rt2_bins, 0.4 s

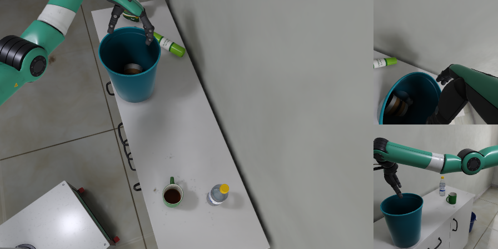R 808 225 349, -27 -15 -95, 65 -76 -6, 119, tips 21 -13 152, 30 129 154, 6 130 155. Camera 434 -419 1161, 33 26 -91, 75 -65 9

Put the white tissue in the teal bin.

0 121 121 138 128 165 173 0 128 128 128 128 128 128 128 128 128
